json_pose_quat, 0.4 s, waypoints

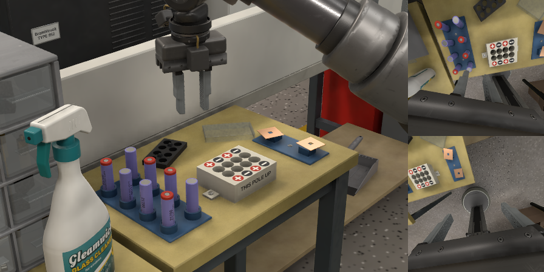R 377 -88 310, 0 0 -100, 0 -100 0, 110. L 505 295 208, 0 0 -100, -38 -93 0, 33. Camera -281 972 681, 66 -59 -46, -67 -74 -2
{"right": {"position": [0.377, -0.088, 0.310], "rotation": [0.000, -1.000, 0.000, 0.000], "gripper": 0.110}, "left": {"position": [0.505, 0.295, 0.208], "rotation": [0.001, -0.981, 0.192, 0.001], "gripper": 0.033}}

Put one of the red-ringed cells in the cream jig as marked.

{"right": {"position": [0.376, -0.088, 0.309], "rotation": [0.000, -1.000, 0.001, 0.000]}, "left": {"position": [0.479, 0.326, 0.119], "rotation": [0.000, -0.909, 0.416, 0.001]}}
